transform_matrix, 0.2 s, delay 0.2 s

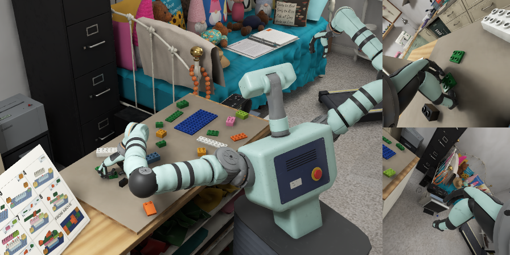R 391 -430 299, 0 0 -100, 100 0 0, 50, tips 13 8 104, 20 70 105, 5 71 105. L 444 504 10, 0 0 -100, -26 -96 0, 27, tips 13 -13 91, 13 -67 91, 5 -37 62. Base. Camera -896 1015 1092, 72 -46 -53, -54 -84 -1
right matrix: 0.001 1.000 -0.002 0.391 1.000 -0.001 0.002 -0.430 0.002 -0.002 -1.000 0.299; gripper: 0.050; thumb: 0.013 0.008 0.104; index: 0.020 0.070 0.105; middle: 0.005 0.071 0.105
left matrix: 0.964 -0.264 0.001 0.444 -0.264 -0.964 0.001 0.504 0.000 -0.001 -1.000 0.010; gripper: 0.027; thumb: 0.013 -0.013 0.091; index: 0.013 -0.067 0.091; middle: 0.005 -0.037 0.062
base: 0.000 0.000 0.000

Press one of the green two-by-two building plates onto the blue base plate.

right matrix: 0.000 1.000 -0.001 0.392 1.000 0.000 0.001 -0.428 0.001 -0.001 -1.000 0.299; thumb: 0.013 0.008 0.105; index: 0.020 0.070 0.106
left matrix: 0.964 -0.265 -0.002 0.444 -0.265 -0.964 -0.002 0.505 -0.002 0.002 -1.000 0.005; gripper: 0.001; thumb: 0.014 -0.023 0.088; index: 0.014 -0.055 0.088; middle: 0.005 -0.037 0.060
base: 0.000 0.000 -0.001
